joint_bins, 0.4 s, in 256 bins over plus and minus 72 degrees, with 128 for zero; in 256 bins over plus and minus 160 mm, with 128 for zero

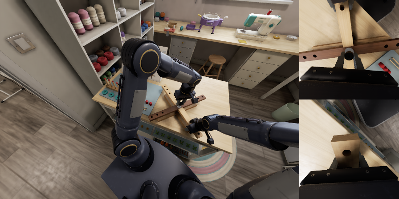R joints -22 38 2 121 -31 20 -9, 384 -21 25, 12 23 -97, -87 49 0, 44. L joints -26 33 -11 99 -17 56 74, 457 110 116, 0 0 -100, -73 68 0, 26. Torso joints 468. Base. Head 37 54. Camera 32 45 673, 47 36 -81, 61 -80 0

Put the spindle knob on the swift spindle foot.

128 128 128 128 128 128 128 78 129 130 128 129 128 124 128 0 128 128 128 128 128 128
